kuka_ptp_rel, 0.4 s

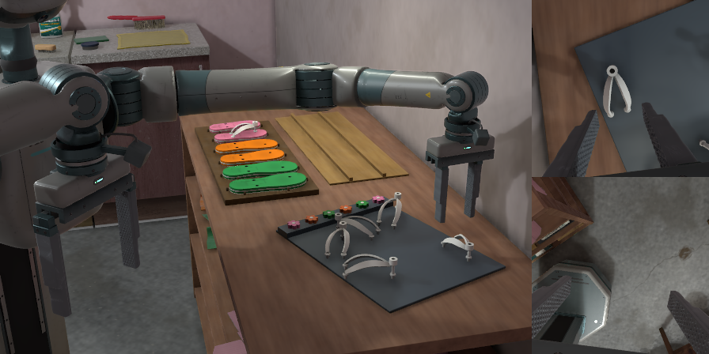R joints 120 56 -96 120 -66 98 -115, 474 -292 250, 0 0 -100, 0 -100 0, 128. L joints 89 40 -79 53 -97 97 150, 756 452 92, -1 0 -100, -67 -75 1, 58. Torso joints 623. Base. Camera 1112 -925 753, -47 80 -38, 87 49 -3

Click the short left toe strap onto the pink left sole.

R: PTP_REL {A1 -0.02, A2 0.03, A3 -0.01, A4 -0.02, A5 -0.02, A6 0.00, A7 -0.05}
L: PTP_REL {A1 -0.35, A2 -0.89, A3 -0.08, A4 -1.44, A5 -0.21, A6 -0.56, A7 -0.54}
